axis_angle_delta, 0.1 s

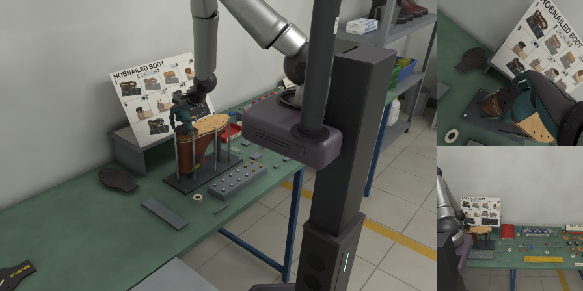R 496 77 238, 0 0 -100, 100 1 0, 52, tips 14 1 125, 15 93 126, 6 43 68, -10 42 60, -22 41 54. Base. Camera -424 847 846, 60 -63 -49, -73 -69 0

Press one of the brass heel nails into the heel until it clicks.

position: 0.0 0.0 0.4; rotation: 1.00 0.04 0.03 0.1; gripper: 5.3; thumb: 0.1 0.0 0.0; index: 0.0 0.0 0.0; middle: 0.0 0.0 0.4; ring: 0.0 -0.1 0.4; little: 0.1 -0.1 0.3
